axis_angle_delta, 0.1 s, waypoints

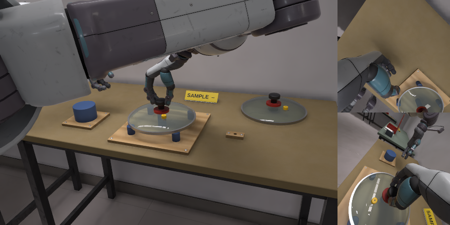R 740 -189 119, -1 0 -100, 25 97 0, 35, tips 21 31 153, 34 86 155, 9 86 154. L 811 69 153, -22 -79 -57, -15 -55 82, 43, tips 21 -27 153, 30 -89 155, 6 -90 154. Camera -171 -568 525, 85 33 -42, 34 -94 -5

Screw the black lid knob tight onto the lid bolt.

right position: 0.0 -0.1 0.1; rotation: 0.01 -0.06 -1.00 9.9; gripper: 2.0; thumb: 0.3 1.8 -0.5; index: -0.1 -0.9 -0.2; middle: -0.1 -0.8 -0.3
left position: 0.0 0.0 0.0; rotation: 0.93 0.08 0.36 0.4; gripper: 4.2; thumb: 0.0 -0.1 0.0; middle: 0.0 -0.1 0.0
